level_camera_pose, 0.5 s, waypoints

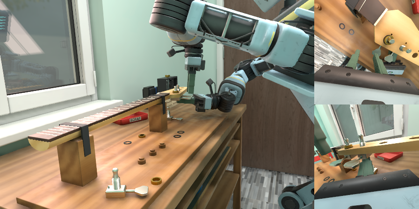R 86 188 1035, -98 -11 -16, -16 -1 99, 0. L 119 130 936, -11 99 -2, 3 2 100, 40. Base. Camera 286, -1 19 98, 100 5 0
R521547509402489484484499599000 L530533484489599498503502600040 B500500500

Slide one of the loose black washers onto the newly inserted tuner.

R522546509402488484484499599000 L524544456479597494479501598040
